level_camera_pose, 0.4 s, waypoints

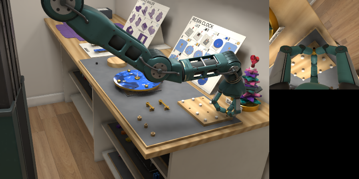R 382 592 1001, 0 100 1, -71 1 -70, 11, tips 0 -14 135, 12 7 136, -11 7 136. Base. Camera 1467, 2 45 89, 100 -4 0
R596648500500600501429501430011t500500500i500500500m500500500 B500500500

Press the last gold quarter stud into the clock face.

R589636514499600501438500421000t500510493i486492489m514492489
